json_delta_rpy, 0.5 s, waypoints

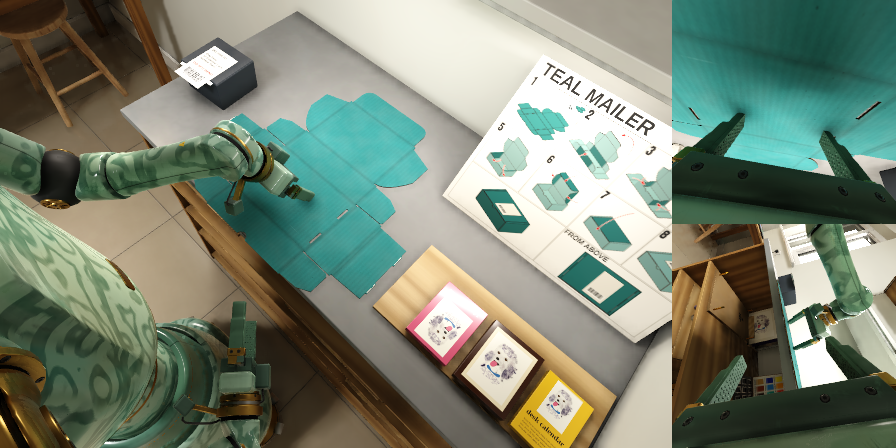R 241 -123 -2, 67 74 0, 0 0 100, 110. L 484 33 18, 52 0 -85, 1 100 0, 104. Base. Camera 204 -338 675, 37 31 -88, 70 -71 4

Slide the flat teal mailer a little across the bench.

{"right": {"position": {"x": -0.3, "y": 0.0, "z": 0.1}}, "left": {"position": {"x": -55.2, "y": -9.6, "z": -7.2}, "rotation": {"roll": -0.3, "pitch": 1.1, "yaw": 0.0}}, "base": {"forward": -0.3, "left": 0.0, "turn_left": 0.0}}
